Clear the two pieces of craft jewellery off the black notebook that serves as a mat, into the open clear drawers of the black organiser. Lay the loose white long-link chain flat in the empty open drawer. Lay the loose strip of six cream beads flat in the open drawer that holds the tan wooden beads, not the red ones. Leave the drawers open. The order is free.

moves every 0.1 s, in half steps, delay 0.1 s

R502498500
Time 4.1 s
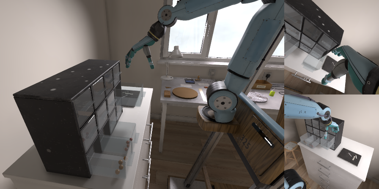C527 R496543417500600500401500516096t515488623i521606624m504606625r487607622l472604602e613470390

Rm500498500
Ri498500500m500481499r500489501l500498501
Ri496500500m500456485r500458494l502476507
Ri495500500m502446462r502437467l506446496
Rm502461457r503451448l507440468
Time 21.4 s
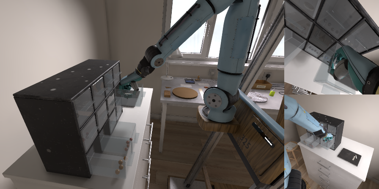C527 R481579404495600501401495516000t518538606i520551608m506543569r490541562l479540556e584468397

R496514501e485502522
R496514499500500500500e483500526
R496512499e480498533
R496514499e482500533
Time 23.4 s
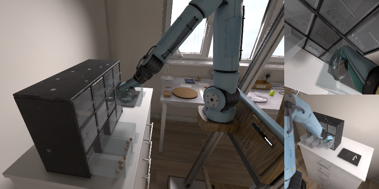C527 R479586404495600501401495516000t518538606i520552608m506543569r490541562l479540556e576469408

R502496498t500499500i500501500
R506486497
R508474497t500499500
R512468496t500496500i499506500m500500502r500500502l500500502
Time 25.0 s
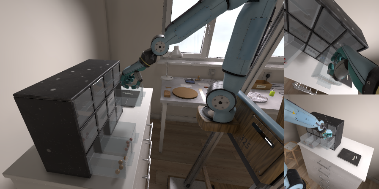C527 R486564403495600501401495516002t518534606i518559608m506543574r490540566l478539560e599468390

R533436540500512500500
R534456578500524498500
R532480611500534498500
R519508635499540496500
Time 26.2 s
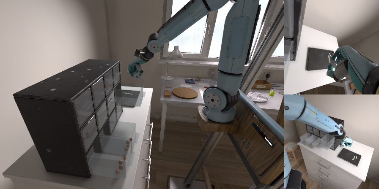C527 R488573454499600501425498566008t518531606i518563607m506543574r490540566l478539560e583468403

R463568602500542500500
R450576599500548500500
R435582591500550500500
R428586582500552500500
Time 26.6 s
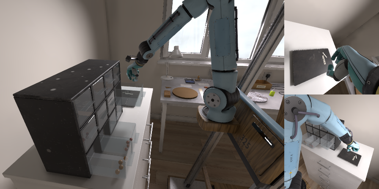C527 R480586472499600500447500585008t518531606i518563607m506543574r490540566l478539560e569472422

R426590570500550500500
R431594559500544500500
R449586541500532500500
R469574524502520500500
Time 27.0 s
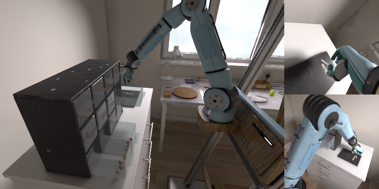C527 R470599481500600499466501594008t518531606i518563607m506543574r490540566l478539560e551483436

R487548510502510500500
hold
hold
hold
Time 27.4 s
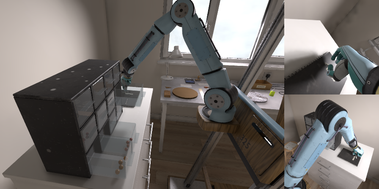C527 R468605482500600500470500595008t518531606i518563607m506543574r490540566l478539560e546487438

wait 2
R501502496
R501506494
R503510492500498500500
R503512492
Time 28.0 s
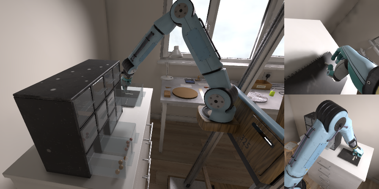C527 R468606482500600500470500595008t518531606i518563607m506543574r490540566l478539560e545487438

R503512494
R501512496500500500500
R502512498
R502512498
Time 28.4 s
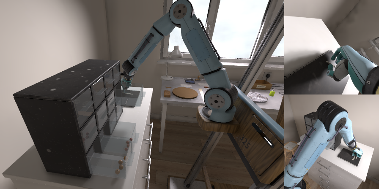C527 R469608481500600500469500595008t518531606i518563607m506543574r490540566l478539560e544488438

R502512498
R502512498
R502510500
R502508500
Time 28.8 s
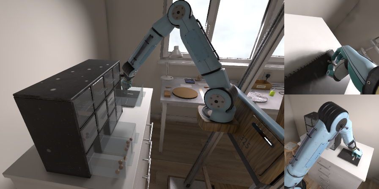C527 R469610481500600500469500595008t518531606i518563607m506543574r490540566l478539560e542489439

R502498498
Ri499500501
hold
hold
R502498500
Ri500501501
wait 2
R502500502t500501500i500500501
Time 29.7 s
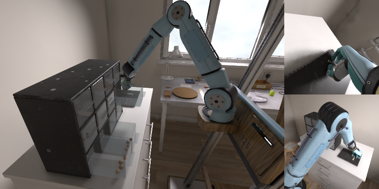C527 R469611481500600500469500595008t518530606i518563608m506543574r490540566l478539560e542489439

Rt500504500i500496500
Rt500505500i500495500
R502498500i500495500
Ri501496501
Rt500502500i501496501
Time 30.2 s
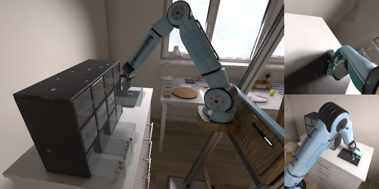C527 R469611481500600500470500595000t518535606i518558607m506543574r490540566l478539560e542489439

Rt500502500i501495500
Rt500502500i500495500
Rt500498500i500499500
Rt500501498i500498498m500500499r500500499l501500499
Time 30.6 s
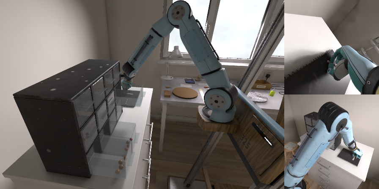C527 R469610481500600500470500595000t517536607i519554609m506543574r490540566l478539560e543489439

R502502498m500500497r500500497l501500497
Rt500503499i500497499
Rm500500497r500500497
Rm500500497r500501498l500501498
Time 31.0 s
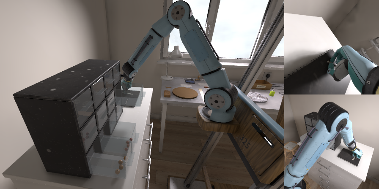C527 R469611481500600500469500595000t517535606i519554607m506543571r490540563l479539557e542489439

hold
hold
R502496498
R502492498
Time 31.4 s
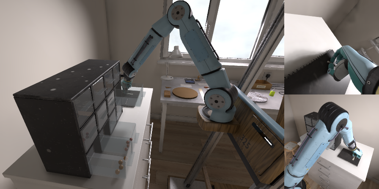C527 R469610481500600500470500595000t517535606i519554608m507543569r490541561l479540556e543489439

R502484498
R502478500
R502474500
R502474500
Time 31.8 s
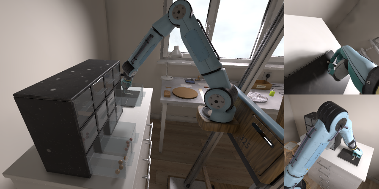C527 R469608481500600500469500595000t517535607i519553608m507543569r490541561l479540556e544487438

R502480498
R502486498
hold
hold
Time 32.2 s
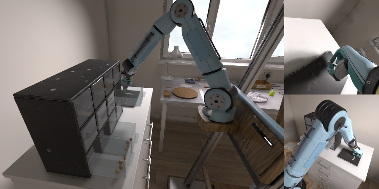C527 R469606481500600500470500595000t517535607i519553608m507543568r490541561l479540556e545486437

hold
R502492500
R502484498
R504468498
R505454493502498500500
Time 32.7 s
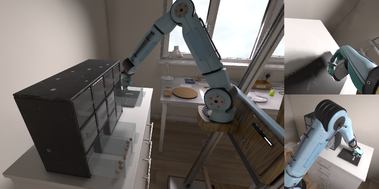C527 R469603481500600500470500595000t517535607i519553608m507543568r490541561l479540556e546486437

R509440491504498501500
R510428487506496501500
R516420482506494501500
R518412480508494503500
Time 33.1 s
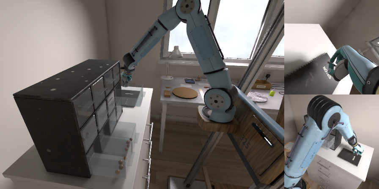C527 R470594480499600503468497595000t517535607i519553608m507543568r490541561l479540556e552481432

R521408475508494503500
R524406469508492503500
R527406462510492503500
R531404456511490505500
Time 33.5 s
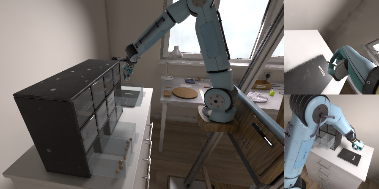C527 R474578475497600508464491593000t517535607i519553608m507543568r490541561l479540556e561475423

R533406445511490505500
R538410435511488505500
R540420420511488505500
R545432408511488505500
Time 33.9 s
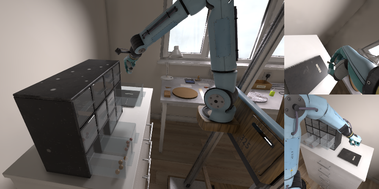C527 R479565466494599513459486590000t517535607i519553608m507543568r490541561l479540555e574469410

R545446393509488505500
R544456384508486503500
R539466380506486503500
R535474377506484503500e573500426
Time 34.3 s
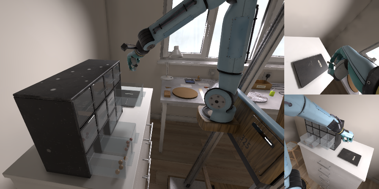C527 R485558449490598518453480586000t517535607i519553608m507543568r490541561l479540555e587467397

R530480385504484501500
R525486394504486501500
R519490409502488502500
R514492424500490502500
